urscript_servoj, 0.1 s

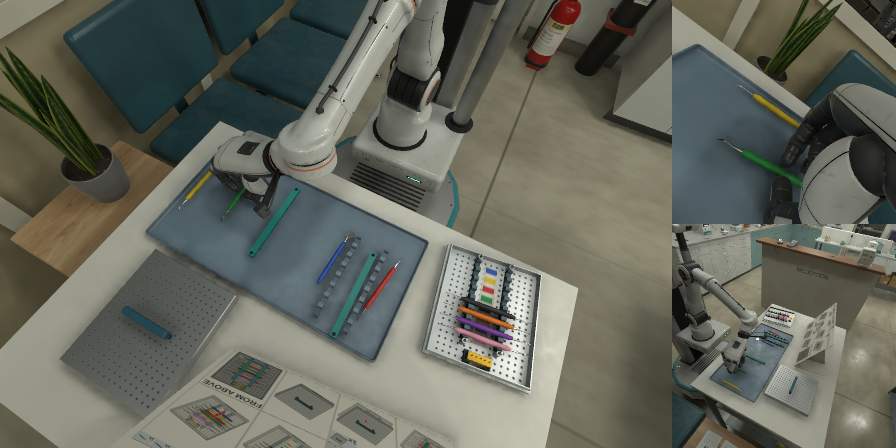R joints 6 9 107 -73 82 83, 551 -221 5, -1 -15 -99, -3 -99 15, 2, tips 24 50 155, 26 84 157, 9 62 105, -14 57 93, -31 55 84. Torso joints 256. Base. Camera 853 142 682, -43 -18 -88, -45 89 4
servoj([0.1050, 0.1514, 1.8759, -1.2761, 1.4310, 1.4546])
rq_move(251)
set_thumb([0.024, 0.050, 0.155])
set_index([0.026, 0.084, 0.157])
set_middle([0.009, 0.062, 0.105])
set_ring([-0.014, 0.057, 0.093])
set_little([-0.031, 0.055, 0.084])
set_torso([0.256])
set_base([0.000, 0.000, 0.0000])

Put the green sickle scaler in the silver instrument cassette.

servoj([0.1046, 0.1528, 1.8800, -1.2751, 1.4230, 1.4652])
rq_move(250)
set_thumb([0.024, 0.049, 0.154])
set_index([0.026, 0.085, 0.156])
set_middle([0.009, 0.062, 0.106])
set_ring([-0.014, 0.057, 0.094])
set_little([-0.030, 0.056, 0.084])
set_base([0.000, 0.000, 0.0005])
